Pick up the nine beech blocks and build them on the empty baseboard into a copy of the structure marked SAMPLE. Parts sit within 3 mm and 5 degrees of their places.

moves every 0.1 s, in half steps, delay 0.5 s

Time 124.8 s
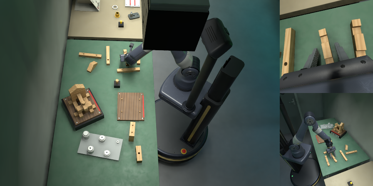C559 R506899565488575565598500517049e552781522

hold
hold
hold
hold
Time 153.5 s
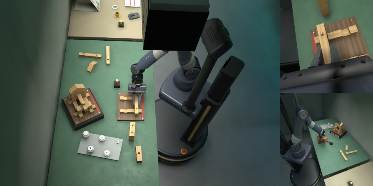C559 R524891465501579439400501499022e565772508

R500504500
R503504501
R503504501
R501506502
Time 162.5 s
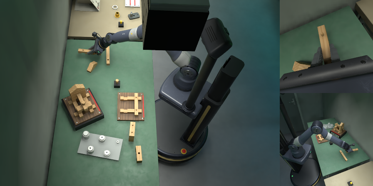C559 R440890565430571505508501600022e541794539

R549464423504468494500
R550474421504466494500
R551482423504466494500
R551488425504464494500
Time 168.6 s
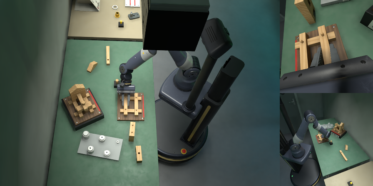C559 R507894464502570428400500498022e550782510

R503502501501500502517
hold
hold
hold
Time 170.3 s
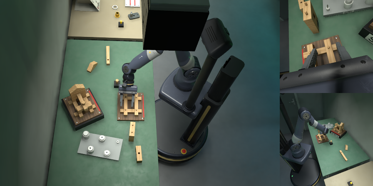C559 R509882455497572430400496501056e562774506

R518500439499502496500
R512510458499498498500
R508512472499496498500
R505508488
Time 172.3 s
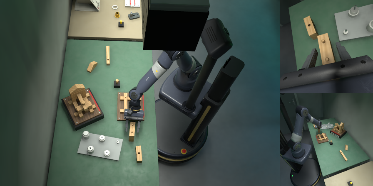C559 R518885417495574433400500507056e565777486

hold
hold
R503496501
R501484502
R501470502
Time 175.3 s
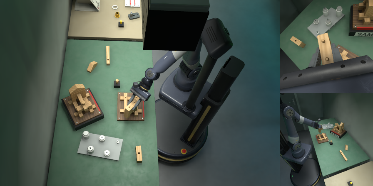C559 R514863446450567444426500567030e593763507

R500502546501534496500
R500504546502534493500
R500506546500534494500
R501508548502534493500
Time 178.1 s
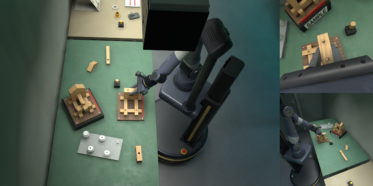C559 R513875478433575498498501600030e594763507

hold
hold
hold
R501478502
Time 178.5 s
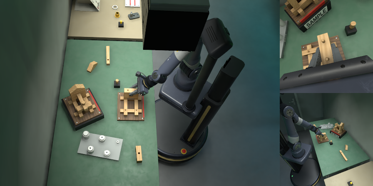C559 R513875478433574499498500600032e593763506

R501456502
R501436502
R501426497498498501510
R505442471497486505500
R506466446497474511500
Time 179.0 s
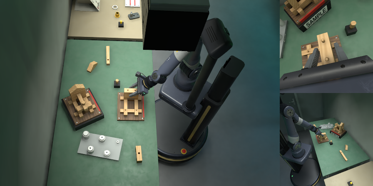C559 R513875478433574499498500600046e593763506

R505482431497468511500
R507492430499468509500
R508498432501468508500
R508500434500466506500
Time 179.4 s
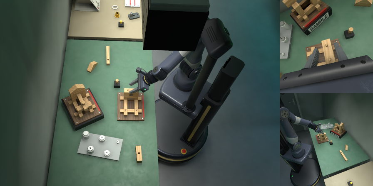C559 R513862478433574498498501600047e604762513

R508502434498464507500
R508504434498466507500
R509508436499466504500
R511508437499464503500
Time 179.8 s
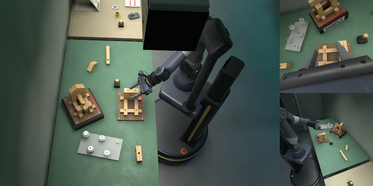C559 R514858464430569482476501597056e605762514

R511510437501466502500
R509510438501466502500
R512512439501464502500
R513512443500466500500
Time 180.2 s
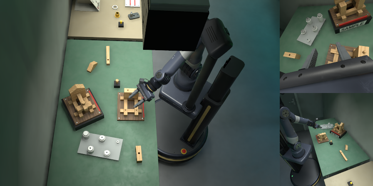C559 R516858449433565464452499588056e601762510

R513514441501466497500
R513518441501466497500
R513518443501466497500
R514518445504466499500
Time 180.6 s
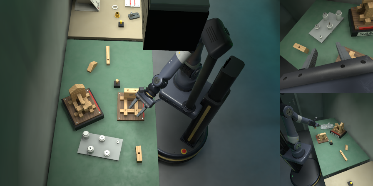C559 R518861434444564448431498572056e595763505

R513520443504466499500
R513524443503466497500
R513528443505466496500
R513530443506466498500
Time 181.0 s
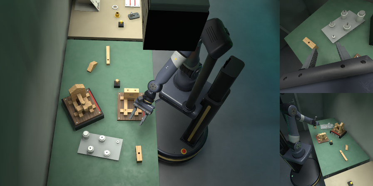C559 R521864421459565436414497552056e588766498

R513534443506466498500
R513540443508468498500
R512544452508472498500
R510540461505478496500
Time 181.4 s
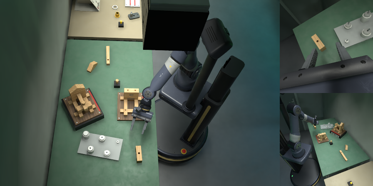C559 R524869408478568430404497528056e580770490

R508534474503488497500
R505524484
R502512493500498500500
hold
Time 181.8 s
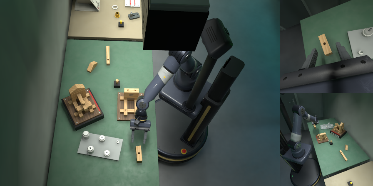C559 R526877395497572431400498503056e571777479

hold
hold
R503514495
R503530491
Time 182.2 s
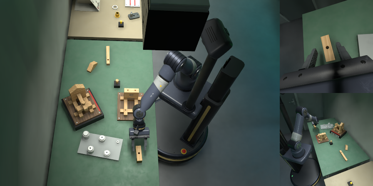C559 R528885388506574433400500492056e566784472

R503540489
R501536489
R501528491
R503520495
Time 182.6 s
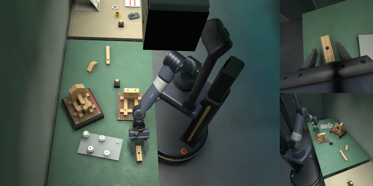C559 R528886388506574433400500491056e566784471

hold
R502502499
hold
R501500502500500500461
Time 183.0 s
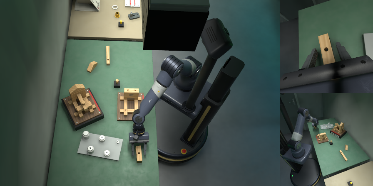C559 R528894385506574433400501491056e563789467

hold
hold
R501498502
hold
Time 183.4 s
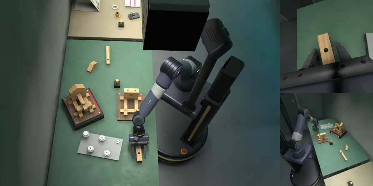C559 R528896384506574433400500491056e563791465

hold
R501490502
R501478502
R501462502
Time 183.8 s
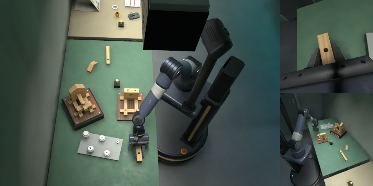C559 R528896384506574433400501491032e562791465

R501448502
R501454502
R501476502
hold
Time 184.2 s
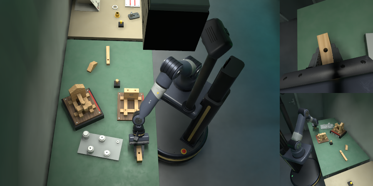C559 R528895384506574433400500491029e563790465

hold
R499488511498506501500
R496478520497514499500
R492472534497522499500
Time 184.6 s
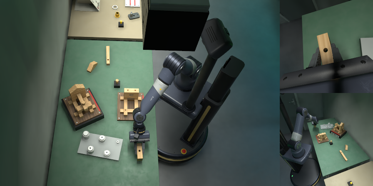C559 R528886384506574433400500491029e566786469

R488472542496528499500
R488476546496532499500
R489480550497534499500
R489482550497536499500
R490484547497536497500
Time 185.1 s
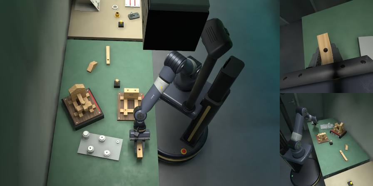C559 R528884386503574432400501496029e567783471

R488488548499536498500
R489490550499536498500
R491490549497536499500
R491490549498536501500
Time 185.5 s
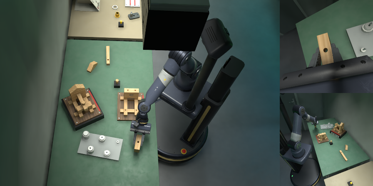C559 R525879396487572431402502520029e573777479

R489494550500536500500
R489496552499536498500
R489494552497536499500
R489496552500536500500
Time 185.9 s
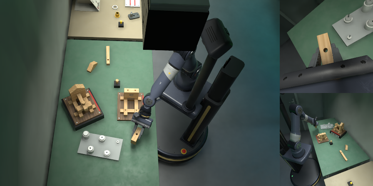C559 R522876406470571436411504546029e578772485

R492498553502536499500
R492500553502534499500
R493500555502536499500
R491500557500536500500
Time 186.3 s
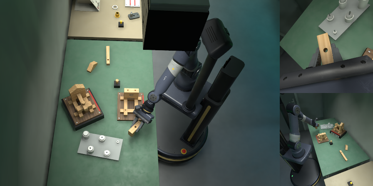C559 R520875417455571446427506568029e583769489

R492502559502536499500
R490502560502536499500
R491506562504536499500
R492510561505534496500
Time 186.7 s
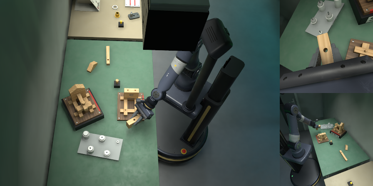C559 R518874428442571460448506585029e586767492

R494516559505530496500
R495518550506524498500
R498522532504514499500
R499522517503504497500
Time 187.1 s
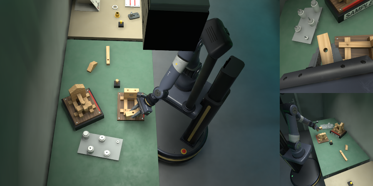C559 R515875441434572478474505596029e588767493

R501514508
R501504504500500500500
hold
R501498502
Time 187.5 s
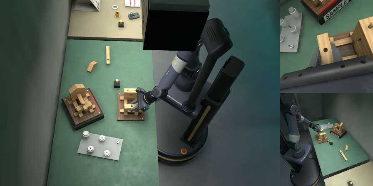C559 R514878453433574496496502600029e586767492

hold
R500502500
R500506500
R502508499
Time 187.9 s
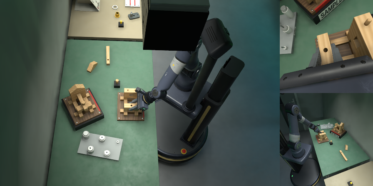C559 R513882456434575498498501600029e584768491

R503508501
R501506504
R502506506
R501510504
R501514504
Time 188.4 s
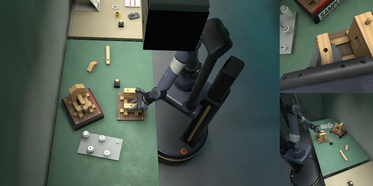C559 R513882455434575498498501600029e584768490

R501518502
R500510500
R501504502500500500500
hold
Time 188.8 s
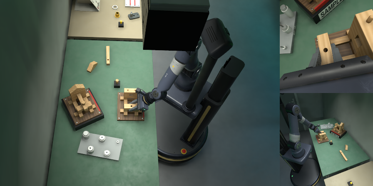C559 R513883455433574498498501600029e583769489

hold
R501502502500500500517
hold
hold
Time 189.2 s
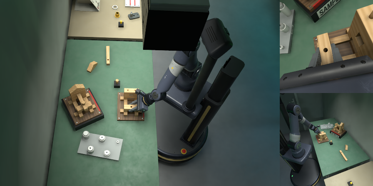C559 R513886456433575499499500600029e582770488

hold
hold
hold
hold
hold
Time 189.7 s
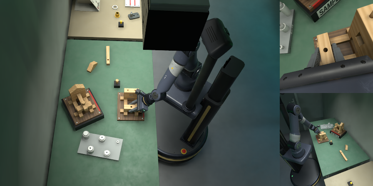C559 R513886455434575499499500600040e581770487

R501480502
R501456502
R501434502
R498420507498502501505
R485418532494512506500
R473424559491524511500
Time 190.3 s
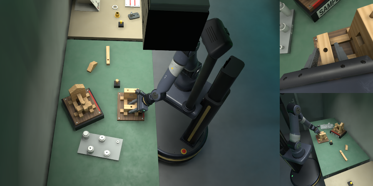C559 R513886456434575499499500600046e581770487

R467446580492532509497
R465464587494534506500
R464478589496536506500
R466490589499536503500
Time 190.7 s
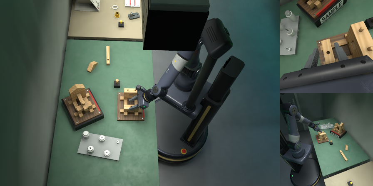C559 R513873456433575499499501600049e589766497

R468498588500536500500
R468504588502536499500
R469508586502536499500
R470510583502536499500
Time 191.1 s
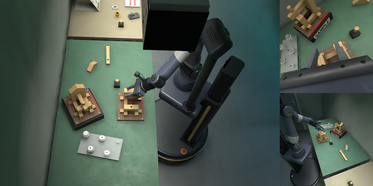C559 R506861472430571509520508598048e595763506

R473514585501536497500
R473516586503536497500
R475518584503536497500
R476522581501534497500
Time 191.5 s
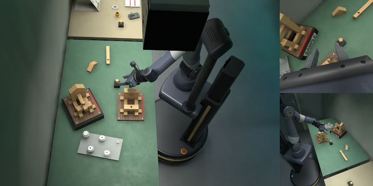C559 R499860491434570527546509589048e592764507

R475524584501534497500
R475526584501536497500
R475530586501536497500
R475532586504534499500
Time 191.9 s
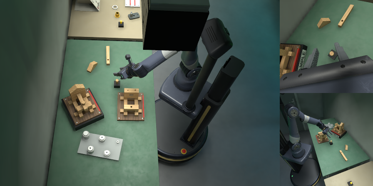C559 R492863509446571544568506573048e583766506

R474536588504536499500
R474540588502534499500
R476546588500532500500
R477548585502530499500
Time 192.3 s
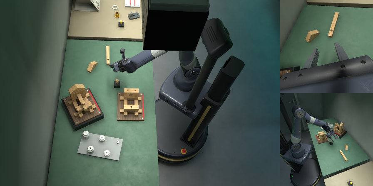C559 R486868527461572557585504552048e570770507

R480544569502524499500
R486540553502516499500
R491532537500510500500
R493522523500506500500
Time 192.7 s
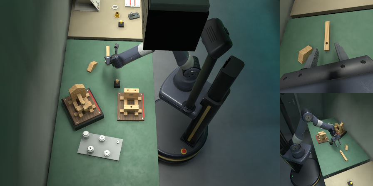C559 R480876546479572567596502528048e554779511

R499510511
R501502504
hold
hold
